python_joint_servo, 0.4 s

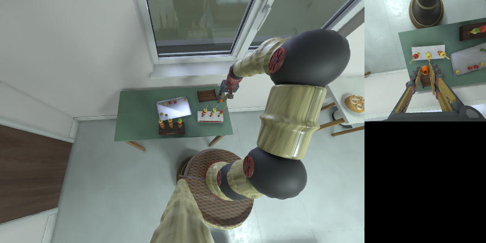R joints -1 9 38 97 1 35 -7, 539 17 300, 1 1 -100, -13 99 1, 23. Torso joints 378. Base. Camera 33 202 1083, 35 6 -93, 18 -98 0
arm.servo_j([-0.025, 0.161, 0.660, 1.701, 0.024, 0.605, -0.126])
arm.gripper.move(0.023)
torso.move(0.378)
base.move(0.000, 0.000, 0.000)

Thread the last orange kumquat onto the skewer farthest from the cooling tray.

arm.servo_j([0.055, 0.164, 0.657, 1.698, 0.007, 0.611, -0.192])
arm.gripper.move(0.020)
